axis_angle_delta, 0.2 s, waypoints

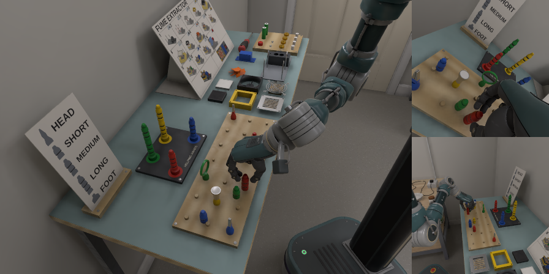R 408 -127 880, 0 -1 -100, 73 -68 1, 22, tips 15 28 124, 23 65 125, 6 66 125, -10 40 66, -22 39 60. Base. Camera 639 293 1487, -22 -69 -69, -93 36 -7

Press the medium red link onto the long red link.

position: -0.1 0.1 -0.8; rotation: 0.61 -0.74 0.30 0.1; gripper: 2.3; thumb: 0.0 -0.1 0.0; index: 0.0 0.0 0.0; middle: 0.0 0.0 0.0; ring: 0.0 0.0 0.0; little: 0.0 0.0 0.0
base: 0.0 0.0 0.0
